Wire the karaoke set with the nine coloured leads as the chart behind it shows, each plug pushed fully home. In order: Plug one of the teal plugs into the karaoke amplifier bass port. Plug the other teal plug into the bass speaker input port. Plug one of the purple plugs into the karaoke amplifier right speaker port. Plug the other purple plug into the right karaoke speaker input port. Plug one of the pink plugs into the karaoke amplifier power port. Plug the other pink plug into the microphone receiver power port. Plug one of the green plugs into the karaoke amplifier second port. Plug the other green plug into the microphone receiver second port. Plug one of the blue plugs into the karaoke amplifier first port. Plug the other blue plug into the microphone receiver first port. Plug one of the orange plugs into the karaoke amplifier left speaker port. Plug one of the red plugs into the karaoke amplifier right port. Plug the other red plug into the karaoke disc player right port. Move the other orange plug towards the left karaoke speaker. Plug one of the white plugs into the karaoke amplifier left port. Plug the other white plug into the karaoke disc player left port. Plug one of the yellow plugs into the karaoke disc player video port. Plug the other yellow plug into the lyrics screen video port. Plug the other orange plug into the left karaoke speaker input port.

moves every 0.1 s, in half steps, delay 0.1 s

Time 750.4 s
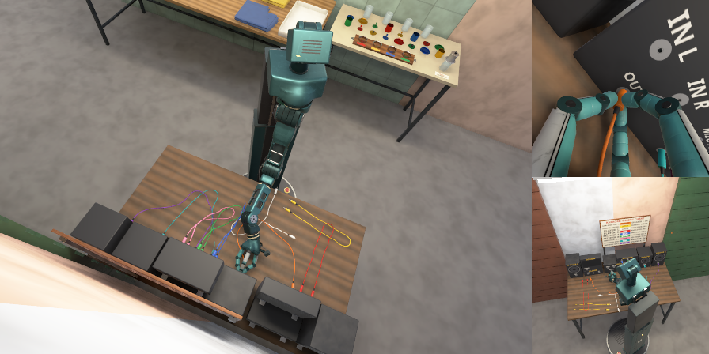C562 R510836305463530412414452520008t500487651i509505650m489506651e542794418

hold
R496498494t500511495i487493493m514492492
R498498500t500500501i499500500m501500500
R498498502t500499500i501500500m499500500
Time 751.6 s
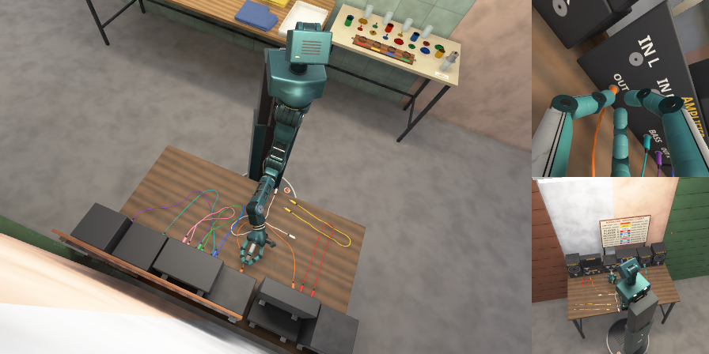C562 R518826314463532413414453520016t500483651i513508651m485508651e547796428

R596490495510498497500t500498501
R597498483510498497500i502501501
R597502479510498495500
R597506477510498495500
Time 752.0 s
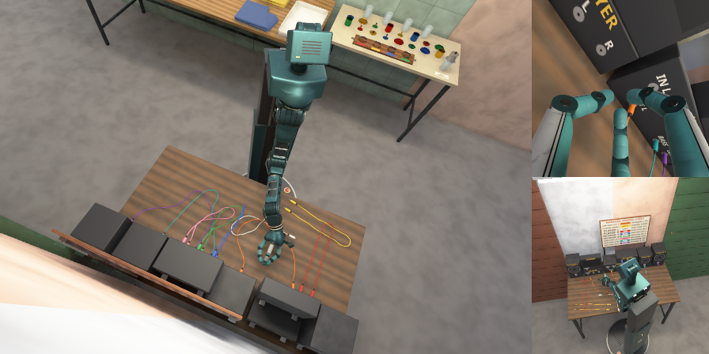C562 R538824313464539415413453515020t500482652i516509652m484509652e549796431

R597508475510498495500m499500501
R596510473510498495500
R596514473512498495500
R596516471512498495500
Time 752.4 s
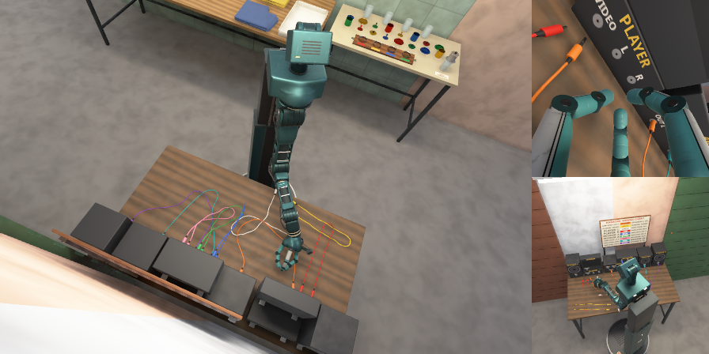C562 R560826308466547418411455511021t500481652i516509652m483510653e551795423

R592518471510498495500
R579520476508498494500
R565520481508498496500
R547522486506498498500
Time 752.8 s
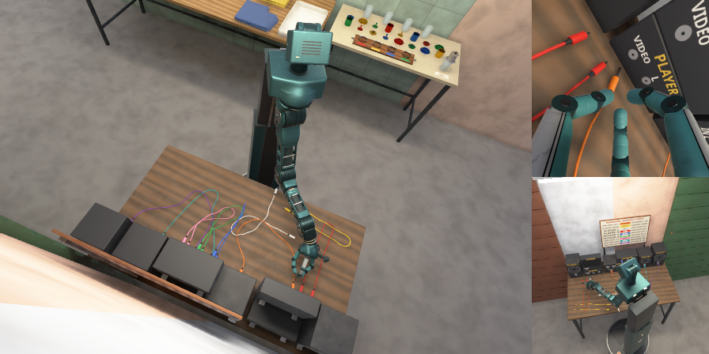C562 R578831302468554422410458507021t500481652i516509652m483510653e558792412

R529522490504498498500
R512514497
R504504500500500498500
hold
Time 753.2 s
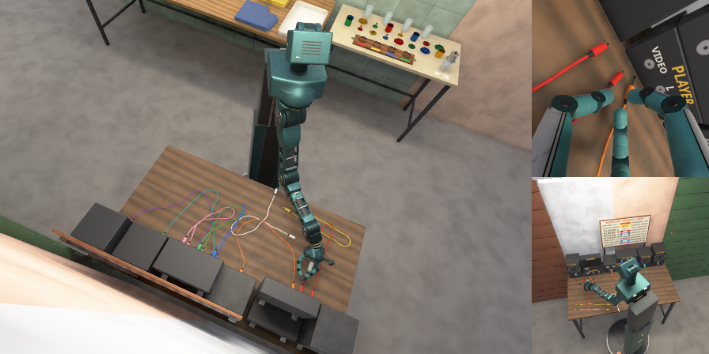C562 R584834300469556423409458506021t500481652i516509652m483510653e561790407

hold
R497502484
R496504466500502500500
R496502458502504500500
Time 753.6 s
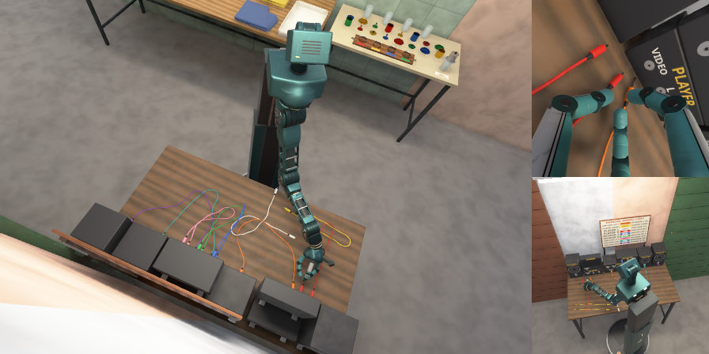C562 R583835297469556423409459507021t500481652i516509652m483510653e562789404

R496504460502504500500
R494512468
R493518476
R495522486
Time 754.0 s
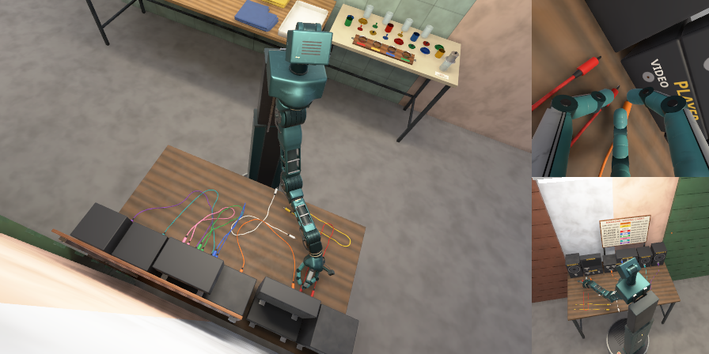C562 R582837290467556424409458508021t500481652i516509652m483510653e563785396

R496522494
R498518498
R500510498
hold
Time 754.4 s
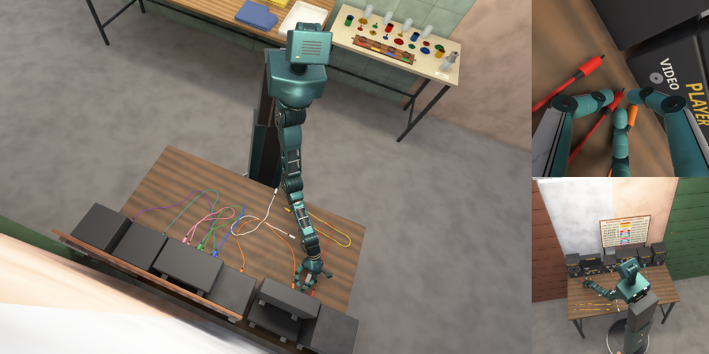C562 R582840289467556424409458508021t500482652i516509652m484509653e564784395

hold
Rt500499501
Rt500501501i498499501m503498500
Rt500504501i497498501m505497500
R500504502500502500500t500504500i496498500
R500504502t500505500i495497500m504497500
